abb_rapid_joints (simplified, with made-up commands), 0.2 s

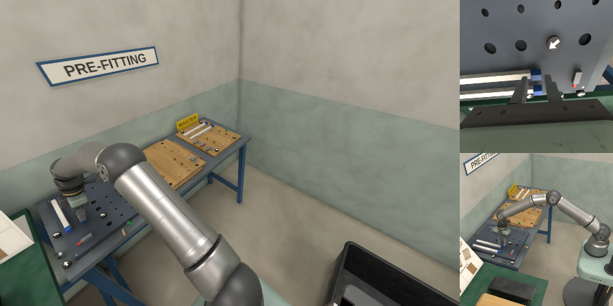R joints 1 54 18 67 0 58 -80, 687 165 41, -1 26 -97, -100 -1 1, 31. Torso joints 471. Base. Camera -13 84 673, 49 -60 -63, -78 -63 0
MoveAbsJ [0.5,54.0,18.5,66.9,0.2,58.2,-80.1], v10, fine, tool0;
g_MoveTo 31.0;
Set_torso [471.1];
Set_base [0.0,0.0,0.0];

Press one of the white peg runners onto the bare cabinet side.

MoveAbsJ [0.4,54.6,18.4,67.1,0.1,57.3,-80.1], v50, fine, tool0;
